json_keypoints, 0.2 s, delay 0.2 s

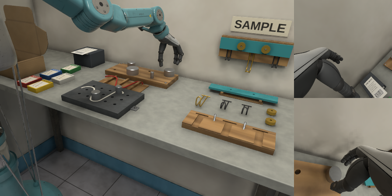R 641 -386 83, -1 0 -100, 92 -40 -1, 63, tips 15 8 124, 21 86 126, 4 86 126. L 536 45 414, 0 0 -100, -100 0 0, 96, tips 15 12 123, 21 -106 124, 4 -106 125. Base. Camera -193 -853 384, 73 51 -45, 58 -81 2
{"right": {"points": [641.5, -386.5, 202.8, 602.3, -369.6, 83.2, 678.8, -402.8, 82.5], "thumb": [15.0, 7.5, 124.4], "index": [20.9, 85.8, 125.8], "middle": [4.4, 86.1, 125.5]}, "left": {"points": [536.1, 45.0, 534.4, 478.1, 45.0, 414.4, 594.1, 45.0, 414.4], "thumb": [15.2, 12.0, 123.1], "index": [21.2, -105.7, 124.2], "middle": [4.1, -106.2, 125.3]}, "base": [0.0, 0.0, 0.000]}

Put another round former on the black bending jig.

{"right": {"points": [645.4, -388.4, 192.9, 607.1, -372.0, 72.8, 683.7, -405.5, 72.9], "thumb": [14.9, 7.1, 124.4], "index": [20.9, 86.0, 125.8], "middle": [4.4, 86.3, 125.6]}, "left": {"points": [535.9, 45.0, 534.5, 477.8, 45.0, 414.5, 593.8, 45.0, 414.4]}, "base": [0.0, -0.1, 0.000]}
